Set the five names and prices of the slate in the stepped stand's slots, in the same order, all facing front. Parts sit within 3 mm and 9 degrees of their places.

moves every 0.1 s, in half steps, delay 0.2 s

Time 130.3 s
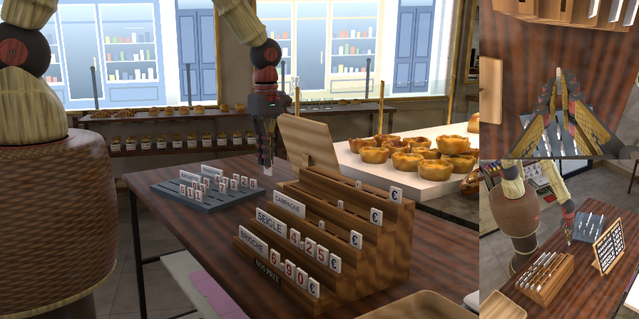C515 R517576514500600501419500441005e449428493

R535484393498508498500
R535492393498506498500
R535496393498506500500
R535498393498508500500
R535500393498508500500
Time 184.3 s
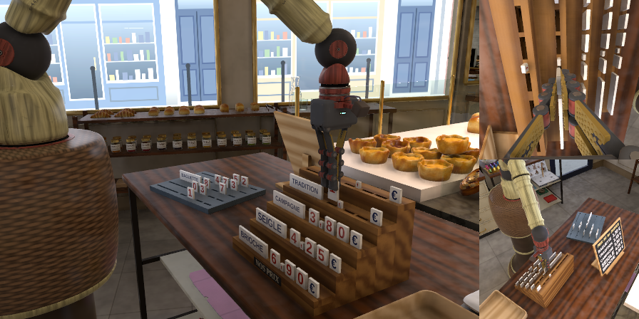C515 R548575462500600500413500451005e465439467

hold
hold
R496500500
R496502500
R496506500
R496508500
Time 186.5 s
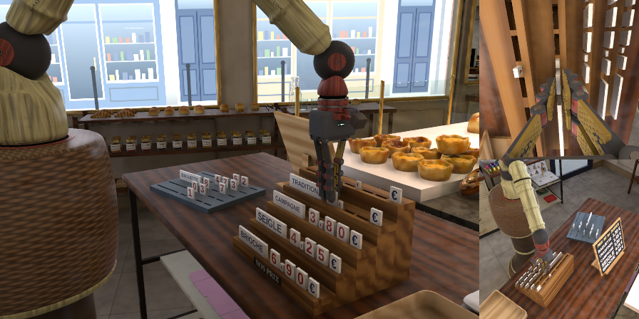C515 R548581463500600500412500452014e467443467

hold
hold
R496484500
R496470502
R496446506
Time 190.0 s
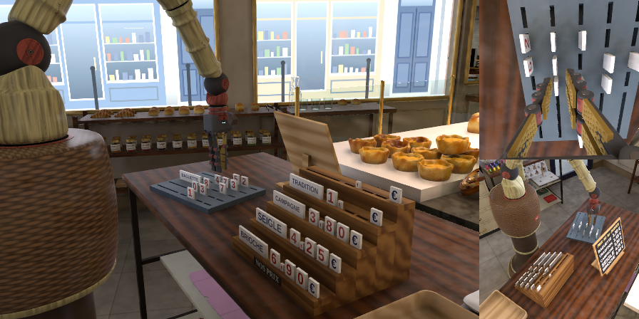C515 R478602591500600499428499431021e436449541

hold
R500496496
hold
hold
hold
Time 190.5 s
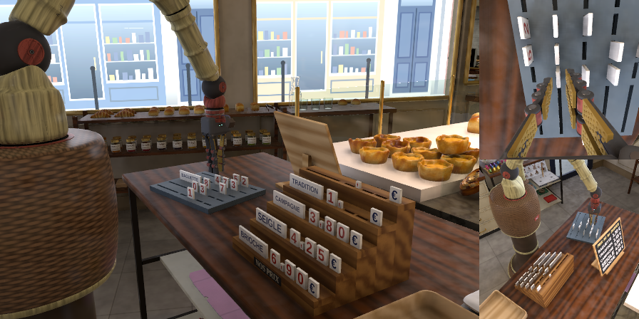C515 R476603593500600500428500431021e436450542

hold
R503496494
hold
hold
hold
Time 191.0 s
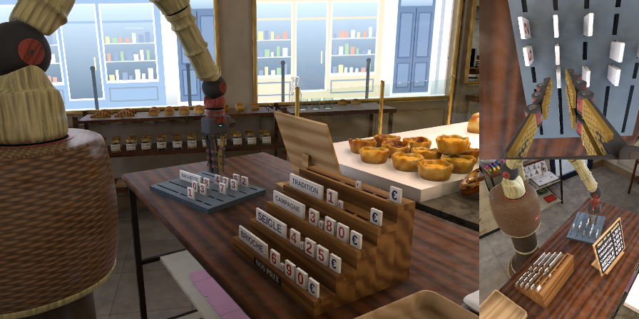C515 R477603593500600500428500431021e436450542

R500510496
R502524496
R502534496
R500534498
R498520496
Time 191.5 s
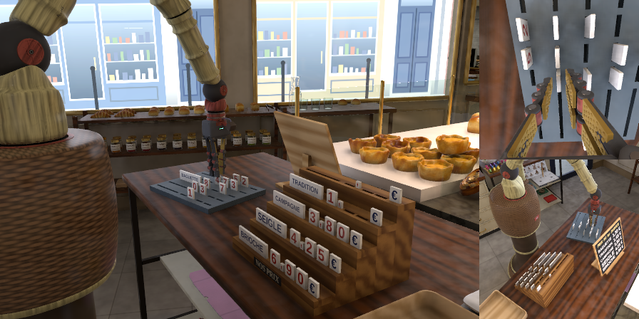C515 R477606593500600500428500431021e437452542

R498506496
hold
hold
hold
R500496498500500500479
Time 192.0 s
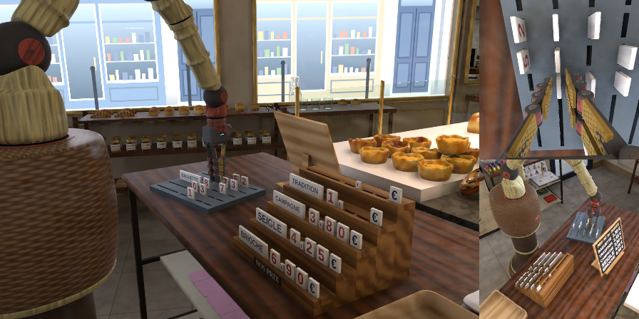C515 R477611592500600500428500431021e438456544

hold
R498496498
hold
hold
hold
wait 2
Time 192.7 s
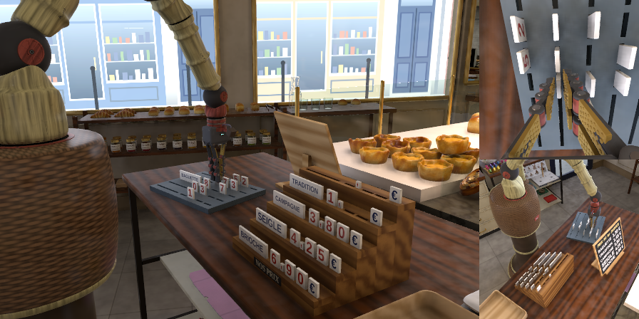C515 R477610593500600500428500431006e438456544

hold
hold
R500490498
R500476498
R500450496
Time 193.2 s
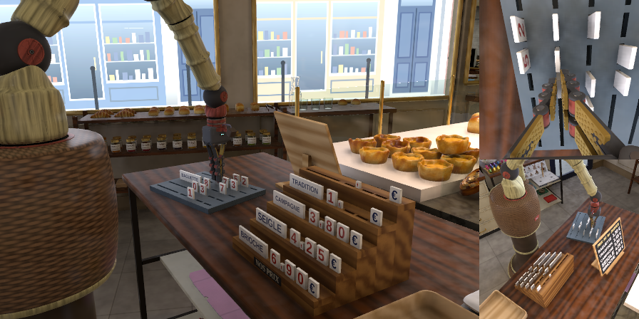C515 R477611593500600500428500431005e438456544

R498422496
R505410484
R515418465500500500500
R529438438500502500500
R545456418500504500500
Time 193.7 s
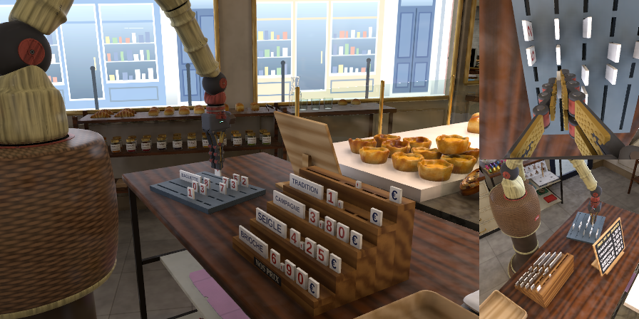C515 R478595591500600500428500431005e435443537

R554464402
R555468396498504500500
R553466396498504500500
R553466398498506500500
R553466398498506500500
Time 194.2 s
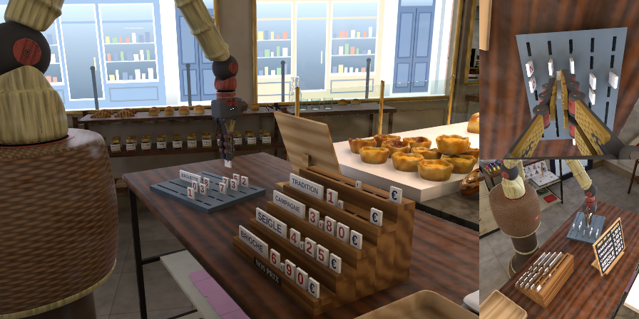C515 R490585569500600501426501433005e439434522

R553466398498506500500
R555466396498506500500
R555466396
R555466396498506498500
R553466398498506498500
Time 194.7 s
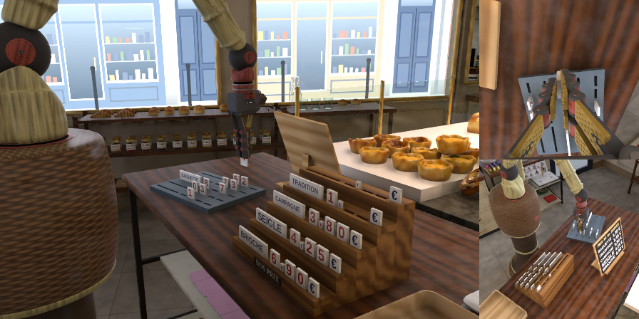C515 R503577544499600501422500437005e443428507

R553466398498506500500
R553466398500506500500
R555466398498506500500
R553466398498506498500
R553470400498506498500
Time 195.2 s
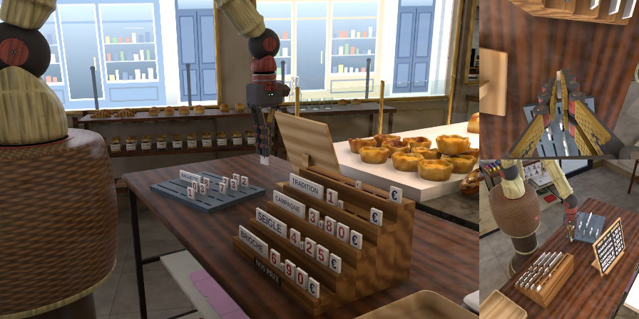C515 R517570519500600501419500441005e447425493

R553476398498506498500
R555484396498506500500
R555492396498506500500
R553498398498506500500
R553498398498506498500
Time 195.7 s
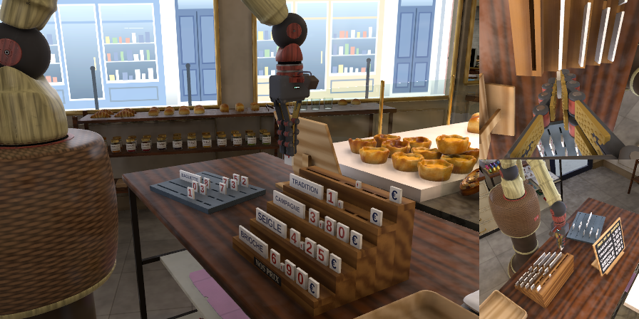C515 R530564495500600501417500445005e451426483

R553496396498506498500
R553494396
R553496398498504500500
R553500398498504500500
R546514412498504498500
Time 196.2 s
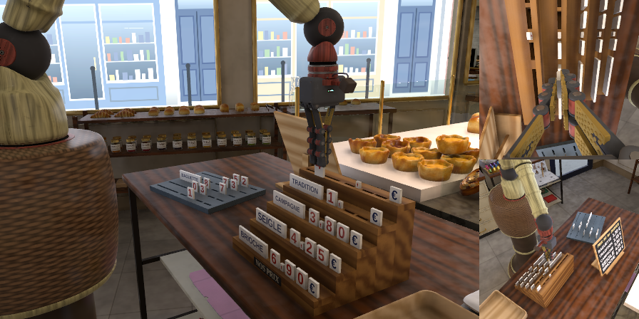C515 R546564466500600501414500449005e461434468

R532536434
R517548461500502498500
R505544484
R498528498
hold
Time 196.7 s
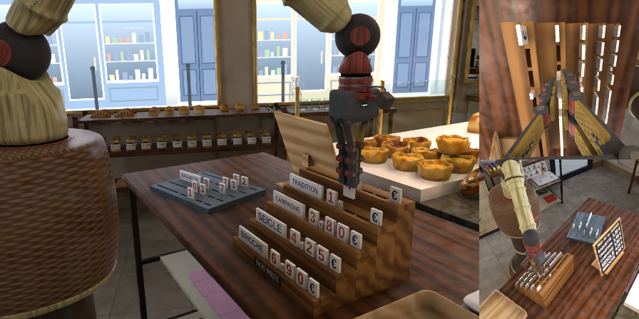C515 R555571449499600501413500451005e468443460

R496498502
hold
hold
hold
hold
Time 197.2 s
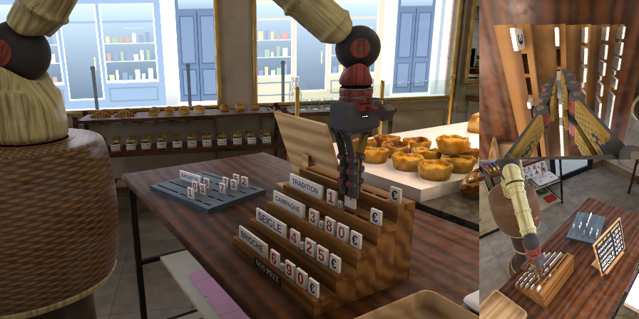C515 R555575449500600501412500452005e469445460

R496496504
R494494503
hold
R496496502
hold
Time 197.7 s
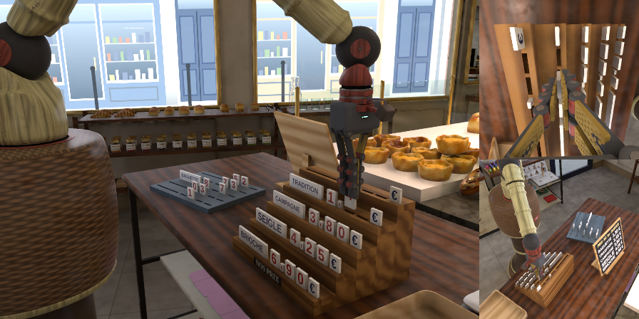C515 R555575449500600501412500452005e469444460

hold
hold
R496498500
R496502502
R496506502
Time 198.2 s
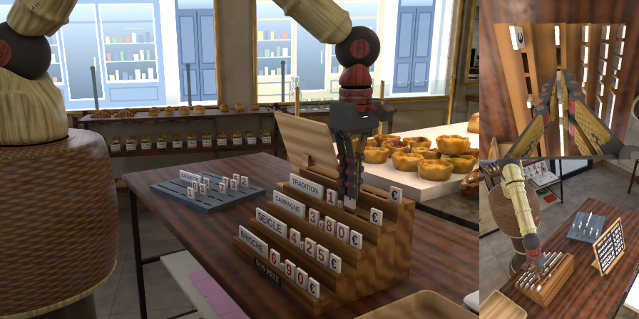C515 R555575449500600501412500452005e469445460

R496508502
R496508500
R496506500
R496504500
R498504500
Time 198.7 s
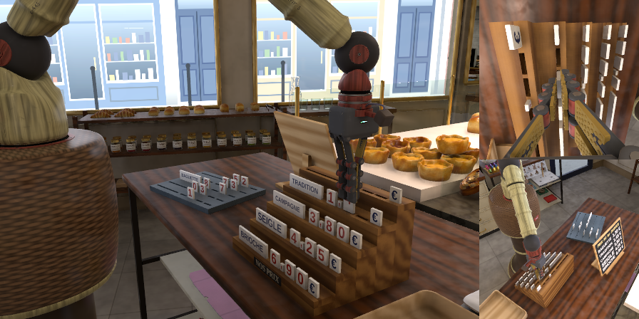C515 R555578449500600501412500452005e470446460

R498506500
R498508500
R496506502
R496506502
hold
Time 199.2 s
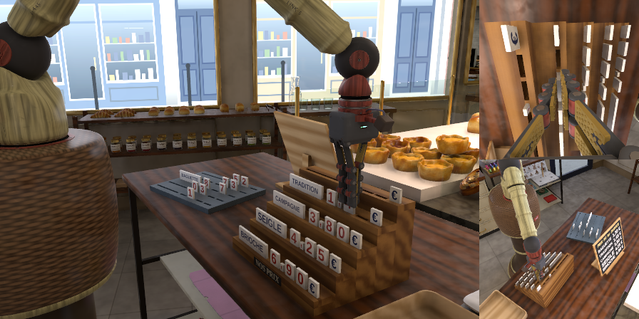C515 R555581449500600501412500452005e471448460

hold
hold
R496498500500500500515
hold
hold
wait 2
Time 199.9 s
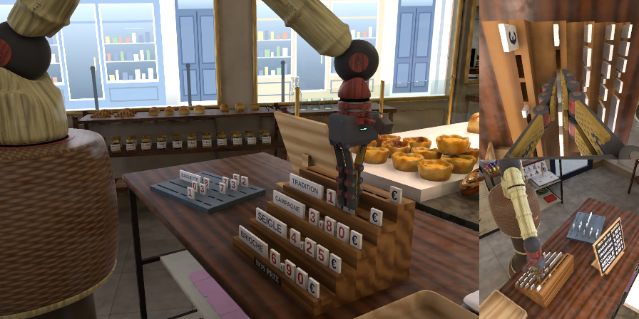C515 R555581449500600501412500452007e471448460

hold
hold
hold
R498488502
R498476500
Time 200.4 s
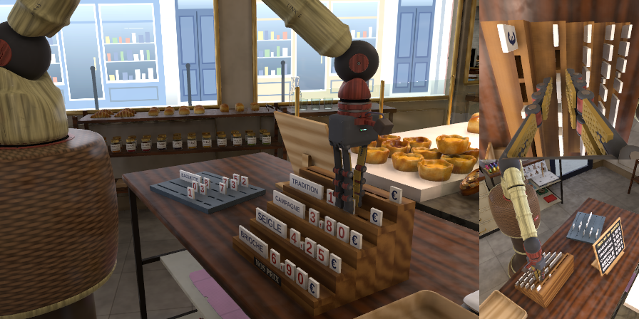C515 R555581449500600501412500452021e471448460

R496454504
R493434507
R486428527
R473444556500498500500
R463468585500496500500
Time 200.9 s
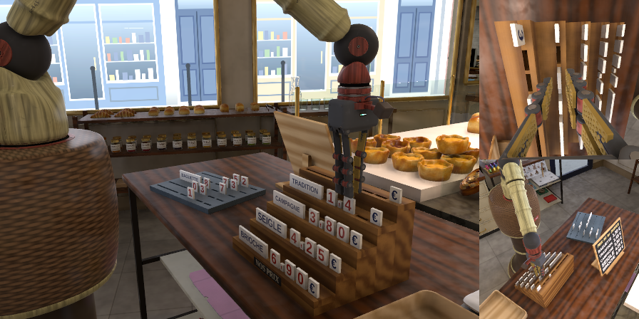C515 R554570451500600501412501452021e467441461

R455484599
R453496604500496502500
R453502604500494500500
R453506604500494500500
R451506604502494500500
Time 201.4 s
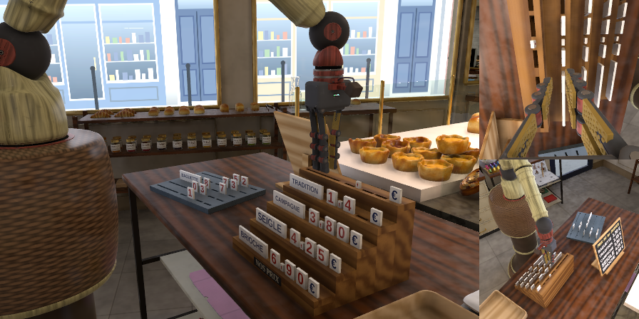C515 R545567472500600500414500449021e461434471

R451504606502494500500
R453506606502494500500
R451510606500494502500
R453510604502494502500
R453516602502494500500
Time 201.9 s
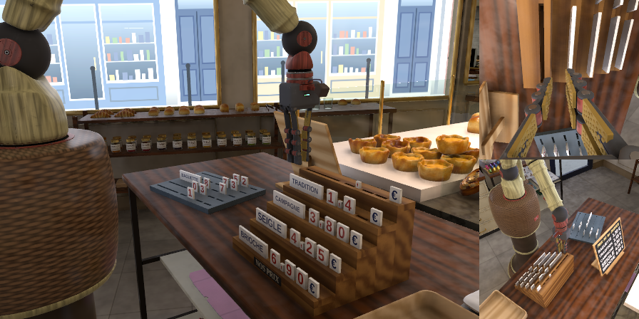C515 R532570502500600500417500444021e455430487

R455524601502494500500
R453532600502494500500
R455534601502494500500
R453534600502494500500
R455534601502494500500
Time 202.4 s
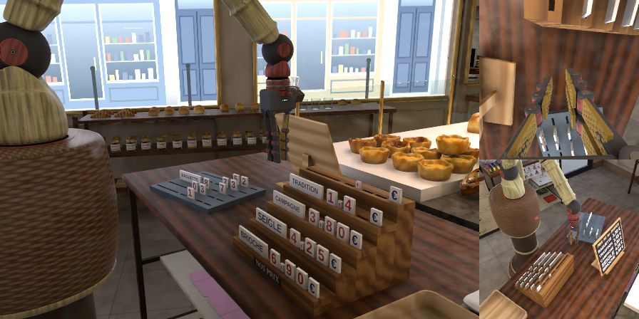C515 R521577527500600500420500440021e452432500

R453534598502494500500
R455534599502494500500
R457534599502494500500
R455534599
R455534599502496500500
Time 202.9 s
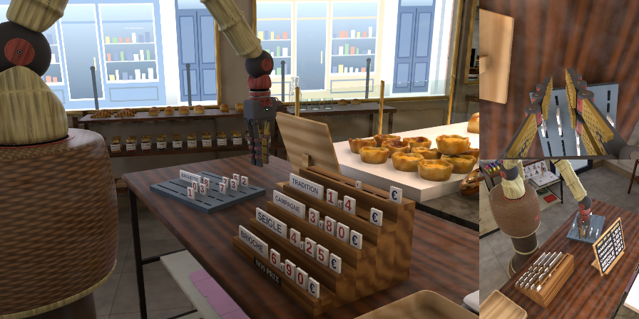C515 R512585551500600500423500436021e450437512

R455534599502494500500
R456534597502494500500
R456534597502496500500
R458532593502496500500
R461534585502496500500
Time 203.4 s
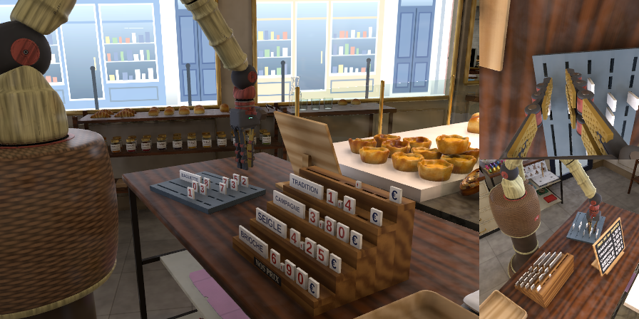C515 R499596579500600500426500433021e446448531

R470528570
R480522546
R490510523
hold
R500496498
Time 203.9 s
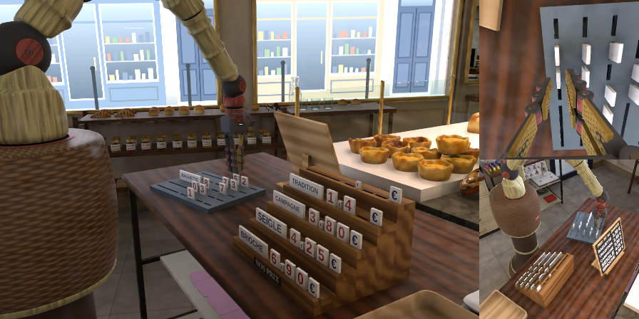C515 R492603595500600499427500431021e444456541

hold
hold
hold
hold
R501496494
R503496492
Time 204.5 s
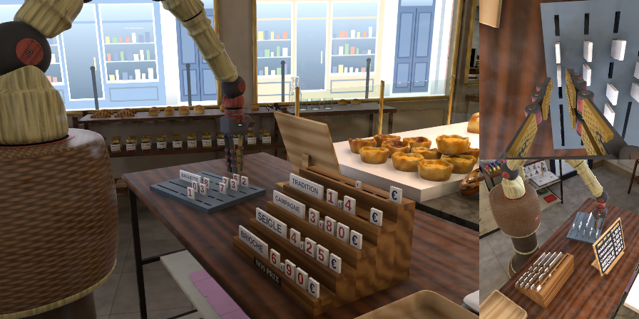C515 R493603595500600500427500431021e444456541

hold
hold
hold
R498510498
R496524498
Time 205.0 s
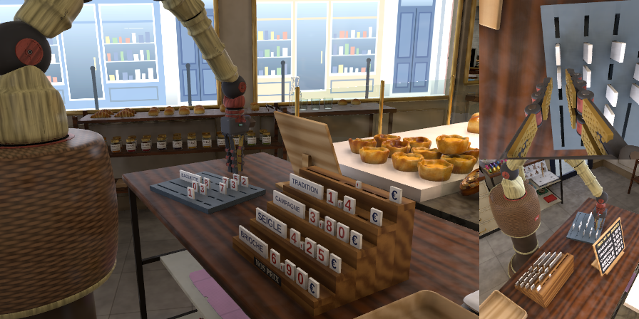C515 R493603594500600500427500431021e444456541

R496534498
R500532498
R500520498
R498506496
hold
